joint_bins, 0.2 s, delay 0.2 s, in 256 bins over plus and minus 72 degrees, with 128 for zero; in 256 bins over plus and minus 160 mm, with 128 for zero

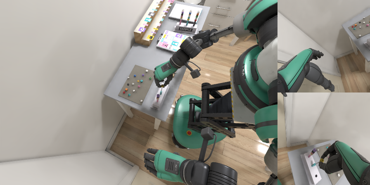R joints 41 18 -46 126 27 -98 39, 404 33 967, -4 9 -100, 90 43 1, 4, tips 15 33 124, 16 59 126, 6 44 66, -10 41 59, -21 41 53. L joints -4 42 35 143 54 -102 16, 356 347 1017, 0 0 -100, -100 0 0, 96, tips 15 12 123, 21 -106 124, 4 -106 125, -13 -107 122, -28 -104 102. Torso joints 268. Base. Camera 405 320 1537, 17 -36 -92, -97 -22 -10

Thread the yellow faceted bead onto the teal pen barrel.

127 129 128 128 127 129 128 0 128 128 128 128 128 128 128 128 128 128 128 128 128 128 128 128 128 128 128 128 128 128 255 128 128 128 128 128 128 128 128 128 128 128 128 128 128 128 128 128 128 128
